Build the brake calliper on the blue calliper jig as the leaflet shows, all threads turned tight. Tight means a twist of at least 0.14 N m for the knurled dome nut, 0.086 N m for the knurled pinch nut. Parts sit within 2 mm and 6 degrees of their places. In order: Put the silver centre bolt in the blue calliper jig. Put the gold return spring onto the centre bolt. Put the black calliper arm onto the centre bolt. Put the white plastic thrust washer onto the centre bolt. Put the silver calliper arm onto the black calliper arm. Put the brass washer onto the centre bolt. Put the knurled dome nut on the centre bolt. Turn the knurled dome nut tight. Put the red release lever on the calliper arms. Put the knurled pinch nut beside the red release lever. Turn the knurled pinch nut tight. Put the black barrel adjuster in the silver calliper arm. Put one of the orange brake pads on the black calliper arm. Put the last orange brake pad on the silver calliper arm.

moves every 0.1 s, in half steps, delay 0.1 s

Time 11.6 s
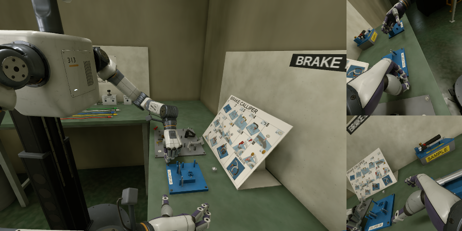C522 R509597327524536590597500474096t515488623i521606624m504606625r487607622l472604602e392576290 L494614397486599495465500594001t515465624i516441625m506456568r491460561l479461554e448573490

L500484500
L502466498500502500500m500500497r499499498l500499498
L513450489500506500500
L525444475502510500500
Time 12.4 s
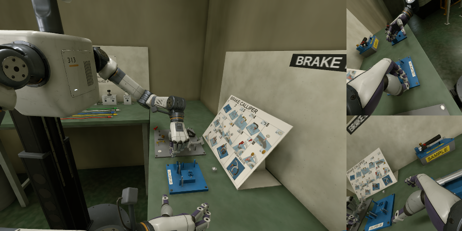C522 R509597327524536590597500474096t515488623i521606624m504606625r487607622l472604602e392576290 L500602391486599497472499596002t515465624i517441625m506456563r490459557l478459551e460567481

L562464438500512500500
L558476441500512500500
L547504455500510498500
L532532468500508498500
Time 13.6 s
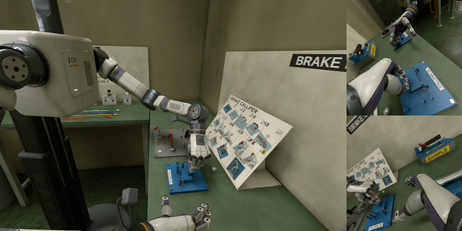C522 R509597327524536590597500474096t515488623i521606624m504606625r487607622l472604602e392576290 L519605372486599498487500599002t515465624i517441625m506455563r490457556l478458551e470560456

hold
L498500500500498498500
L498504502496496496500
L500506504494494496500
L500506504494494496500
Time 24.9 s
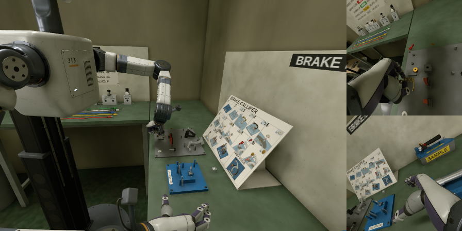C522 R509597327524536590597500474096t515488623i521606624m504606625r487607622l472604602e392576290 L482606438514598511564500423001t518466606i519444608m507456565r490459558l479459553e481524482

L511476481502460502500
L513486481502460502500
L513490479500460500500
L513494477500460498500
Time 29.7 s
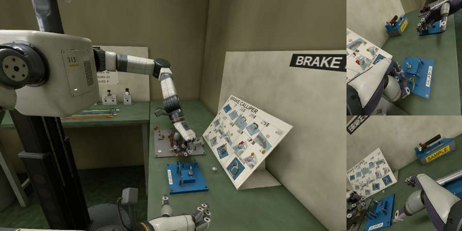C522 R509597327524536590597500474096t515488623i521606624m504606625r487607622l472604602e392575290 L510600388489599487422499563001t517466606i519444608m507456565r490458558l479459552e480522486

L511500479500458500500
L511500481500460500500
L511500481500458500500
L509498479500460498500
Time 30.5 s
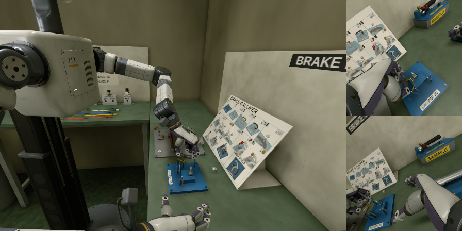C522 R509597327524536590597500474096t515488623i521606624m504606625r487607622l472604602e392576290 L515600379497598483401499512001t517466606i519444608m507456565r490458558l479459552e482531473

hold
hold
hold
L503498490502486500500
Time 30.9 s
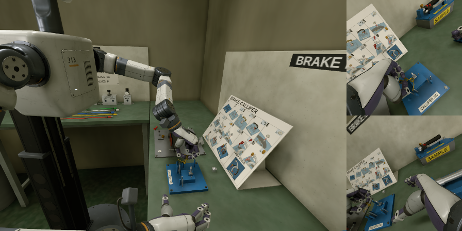C522 R509597327524536590597500474096t515488623i521606624m504606625r487607622l472604602e392576290 L515600379498598483401500510001t517466606i519444608m507456565r490458558l479459552e482532471

L507498482502470498500
L509500479500464498500
L509504481500464500500
L507504484500468500500e501508454
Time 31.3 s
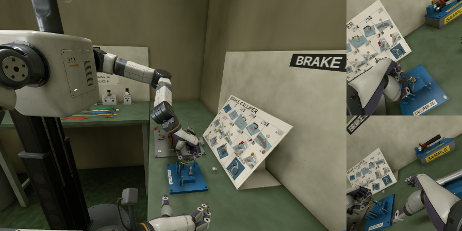C522 R509597327524536590597500474096t515488623i521606624m504606625r487607622l472604602e392576290 L517600376502599483400500492001t517466606i519444608m507456565r490458558l479459552e482534465

L507504486500472500500
L507504488500476500500
L505506490500480500500
L502510492500484500500
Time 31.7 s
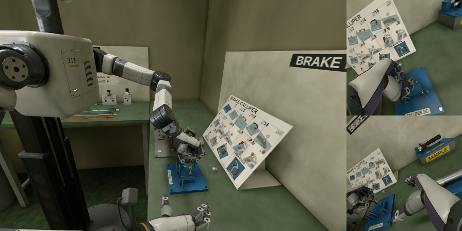C522 R509597327524536590597500474096t515488623i521606624m504606625r487607622l472604602e392576290 L518601373505599484404500473001t517466606i519444608m507456565r490458558l479459552e482536457

L502512496502488500500
L500510498
L500504500
hold
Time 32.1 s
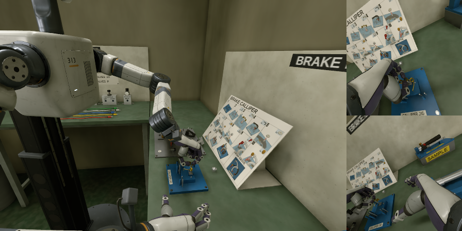C522 R509597327524536590597500474096t515488623i521606624m504606625r487607622l472604602e392576290 L518603373506599485406500466001t517466606i519444608m507456565r490458558l479459552e481538453

hold
L502500502498496500500
L502502502498492500500
L502504502498490500500
L500504500498488500500
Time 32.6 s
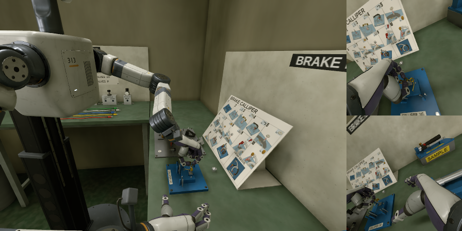C522 R509597327524536590597500474096t515488623i521606624m504606625r487607622l472604602e392576290 L519603373506599484407500463001t517466606i519444608m507456565r490458558l479459552e481539453

L500504500500490500500
L500504500500492500500
L500502502
hold
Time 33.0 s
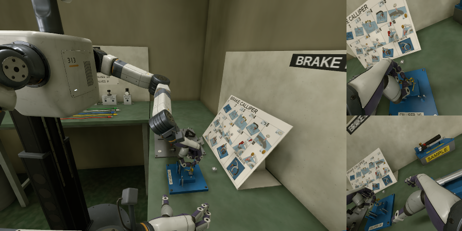C522 R509597327524536590597500474096t515488623i521606624m504606625r487607622l472604602e392576290 L519604373507598484409500458001t517466606i519444608m507456565r490458558l479459552e481540451

hold
hold
hold
L500500498498502498500t501497498r500499500
hold
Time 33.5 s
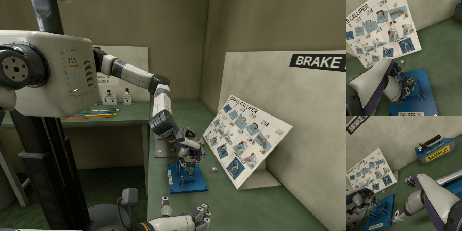C522 R509597327524536590597500474096t515488623i521606624m504606625r487607622l472604602e392576290 L519604373507598484410500457001t518466606i519444608m507456565r490458558l479459552e481540451

L500506500498502498500
L500510500
L498512500
L500510500
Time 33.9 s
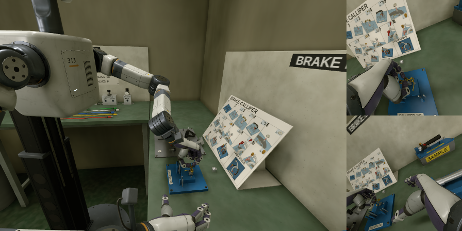C522 R509597327524536590597500474096t515488623i521606624m504606625r487607622l472604602e392576290 L519605373508598483409500458001t518466606i519444608m507456565r490458558l479459553e480541452

L500510500
L500510500
L500510500e500498496
L500512500
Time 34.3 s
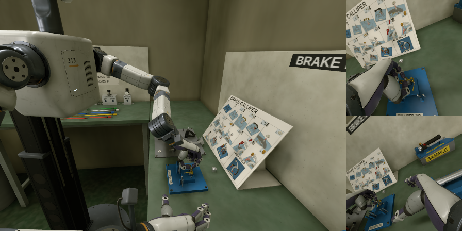C522 R509597327524536590597500474096t515488623i521606624m504606625r487607622l472604602e392576290 L519607373508598483409501458001t518466606i519444608m507456565r490458558l479459553e480542452

L500500500
hold
hold
hold
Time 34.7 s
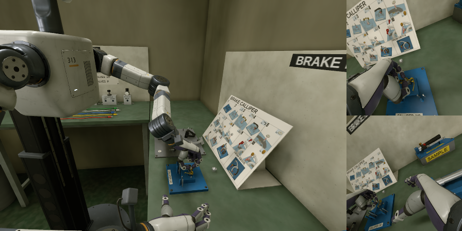C522 R509597327524536590597500474096t515488623i521606624m504606625r487607622l472604602e392576290 L519607373509598483409501458001t518466606i519444608m507456565r490458558l479459553e480541451

hold
hold
hold
L500500500498500498500
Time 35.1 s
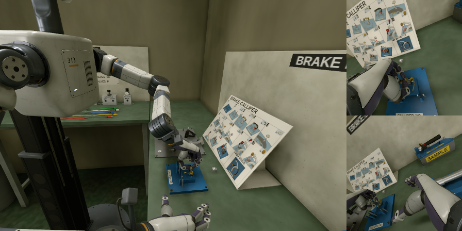C522 R509597327524536590597500474096t515488623i521606624m504606625r487607622l472604602e392576290 L519607373508598483409501458001t518466606i519444608m507456565r490458558l479459553e480541451

L500500500496502496500
L498500500494502494500
L498500502494500494500
L498502500494500496500
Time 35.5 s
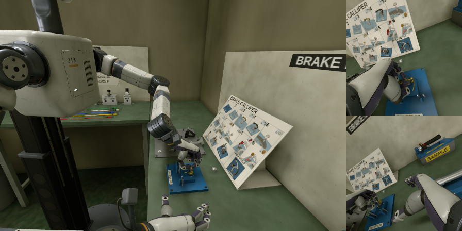C522 R509597327524536590597500474096t515488623i521606624m504606625r487607622l472604602e392576290 L519607373511597480409502459001t518466606i519444608m507456565r490458558l479459553e480542453

L500506500
L500510500
L500500500
hold
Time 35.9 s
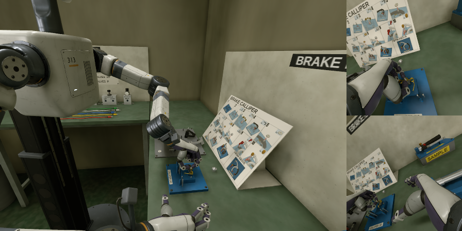C522 R509597327524536590597500474096t515488623i521606624m504606625r487607622l472604602e392576290 L519608373513597478409503459001t518466606i519444607m507456565r490458558l479459553e480542454

hold
hold
hold
hold
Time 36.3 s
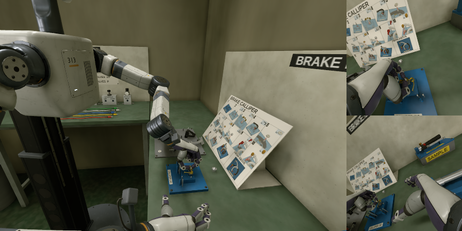C522 R509597327524536590597500474096t515488623i521606624m504606625r487607622l472604602e392576290 L519607373513597478409503459001t518466606i519444608m507456565r490458558l479459553e480542454

hold
L500500500504500500500
L500500500508498502500
L500498500510496503500
L500498500510496503500
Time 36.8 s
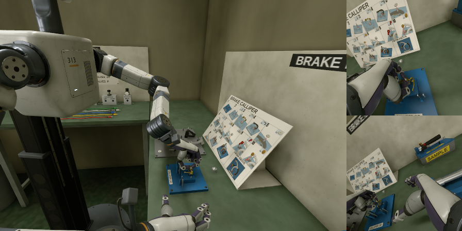C522 R509597327524536590597500474096t515488623i521606624m504606625r487607622l472604602e392576290 L519607373512597480409503459001t518466606i519444608m507456565r490458558l479459553e480542453

L500500500510498503500
L500500500512496505500
L500504500
L500506498
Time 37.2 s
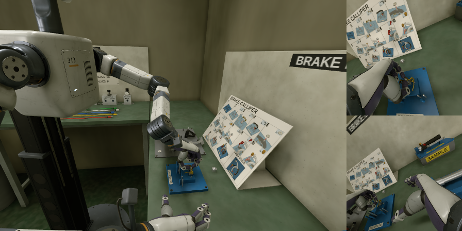C522 R509597327524536590597500474096t515488623i521606624m504606625r487607622l472604602e392576290 L519607374511598487410504457001t518466606i519444608m507456565r490458558l479459553e480541449

L500512500
L500512500
L500512502
L500510500
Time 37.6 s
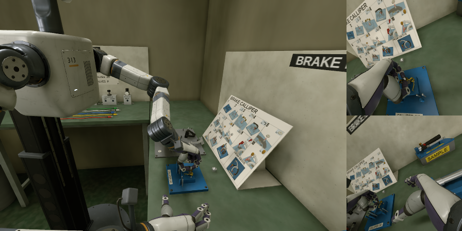C522 R509597327524536590597500474096t515488623i521606624m504606625r487607622l472604602e392576290 L519609374510599489410504456001t518466606i519444608m507456565r490458558l479459553e479542448

L500510500
L500510500
L500510500
L500512500
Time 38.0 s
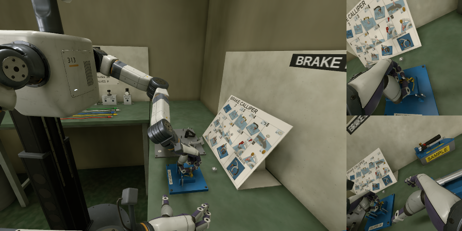C522 R509597327524536590597500474096t515488623i521606624m504606625r487607622l472604602e392576290 L519611374510599489410504456001t518466606i519444608m507456565r490458558l479459553e479543448

hold
hold
L500500500
hold
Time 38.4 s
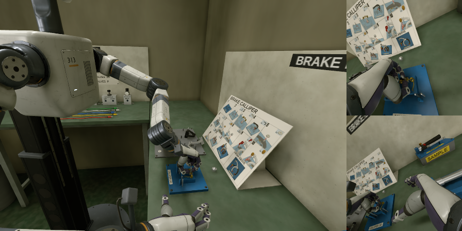C522 R509597327524536590597500474096t515488623i521606624m504606625r487607622l472604602e392576290 L519612374510599489410504456001t518466606i519443608m507456565r490458558l479459553e478544447

hold
hold
hold
hold
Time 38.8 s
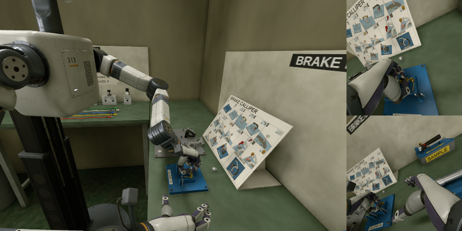C522 R509597327524536590597500474096t515488623i521606624m504606625r487607622l472604602e392576290 L519612374510599489410504456001t518466606i519444608m507456565r490458558l479459553e479544447

Lt500499499i500502499
Lt500499500i500501500
Lt500502500i500498500
Lt500505501i500496500
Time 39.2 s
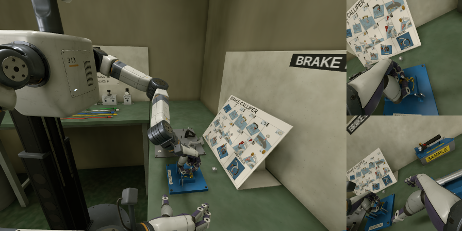C522 R509597327524536590597500474096t515488623i521606624m504606625r487607622l472604602e392576290 L519612374510599489410504456001t518466606i519443608m507456565r490458558l479459553e478544447

Lt500504500i500495500
Lt499501500i499496500m500501505r500500503l500500502
L500496500m500500506r500500504l500500503
L500486500m500500506r500500504l500501503
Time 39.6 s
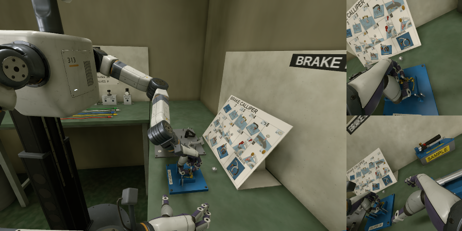C522 R509597327524536590597500474096t515488623i521606624m504606625r487607622l472604602e392576290 L519612374510599489410504456007t518469606i518438608m507456567r490458559l478459554e478544447

L500474500m500500505l500500503
L500464500r500500502l500500502
L500458500r500500502l500500502
L500456500m500500501
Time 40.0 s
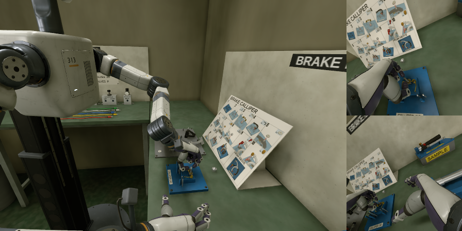C522 R509597327524536590597500474096t515488623i521606624m504606625r487607622l472604602e392576290 L519607374510599489410504456006t517469606i518438608m507457573r490458563l478459557e479542448

L500466500r500501501
L500482500r500501501
Ll501501501
Lr500501501
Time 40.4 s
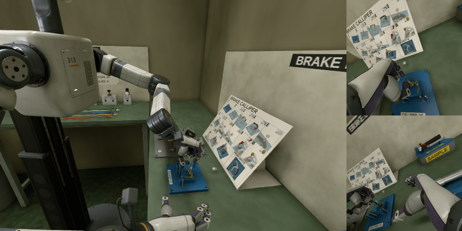C522 R509597327524536590597500474096t515488623i521606624m504606625r487607622l472604602e392576290 L519601374510599489410504456006t517469606i518438608m507457574r490459564l478460558e480540449

L502500500
hold
Lt500502504i500498504m499500504r500500501
Lt500513513i499485514m499497519
Lt501527518i501470517m498476542
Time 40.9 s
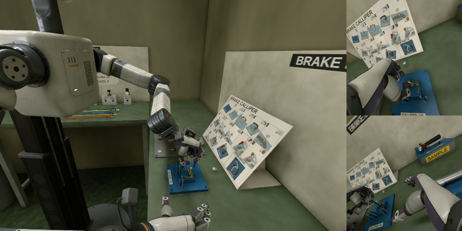C522 R509597327524536590597500474096t515488623i521606624m504606625r487607622l472604602e392576290 L519601374510599489410504456008t517470608i518436611m506457576r490460566l479461559e481540449

Lt500537513i505463511m498453546
Lt499527505i505476503m501449530l500500501
Lt497516499i505490499m502459509
Lt498507498i502496499m502478500
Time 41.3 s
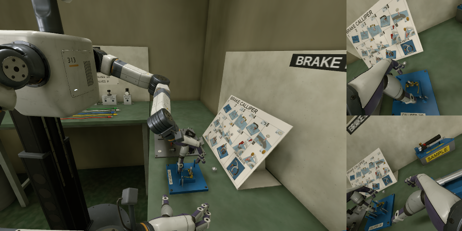C522 R509597327524536590597500474096t515488623i521606624m504606625r487607622l472604602e392576290 L519601374510599489410504456088t517507625i522398625m505409626r490460566l479461560e481540449

hold
hold
hold
L501490512502506500500t499496501i501503501m500502500
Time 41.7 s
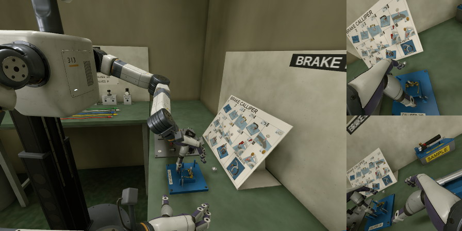C522 R509597327524536590597500474096t515488623i521606624m504606625r487607622l472604602e392576290 L519601374510599489410504456096t516512623i523395625m506394625r490459566l479461560e480540449

L504482526502510500500t499483502i500512501m500512500e510480533
L509484551502512500500m500512500e511476559
L514492573504514502500t500487500i500509499m500512500e507480579
L517500593504516502500t500491499i500508499m500512500e500484598
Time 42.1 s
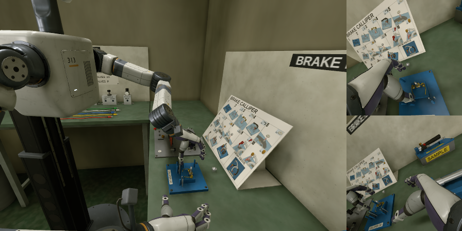C522 R509597327524536590597500474096t515488623i521606624m504606625r487607622l472604602e392576290 L520598380509599490408505462076t515497625i523407626m506405625r490459566l479461560e482537455

L518502603504518500500t500490500i500510500m500512500e494482608
L520504607504518500500t500487500i500512500m500512500e488478609
L520504609504518502500t500488500i500512500m500512500e479478611
L520504609504518502500t500491500i500512500m500512500e474478605
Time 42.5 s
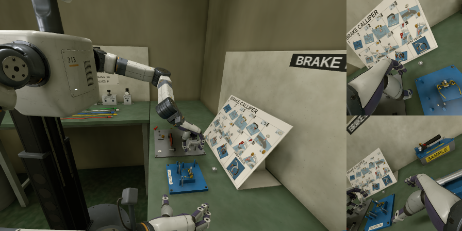C522 R509597327524536590597500474096t515488623i521606624m504606625r487607622l472604602e392576290 L523599398508599492404505472054t515486625i523418626m506418625r490459566l479461560e481533475

L520502609504518500500t500491500i500512500m500512500e466476604
L518504607504518500500t500491500i500511500m500510500e462476596
L518504609502516502500t501497499i500502499m500502499r500500499l500500499e457476592
L519504611502516502500t500497500i500503500m500503500r500501500e453476585
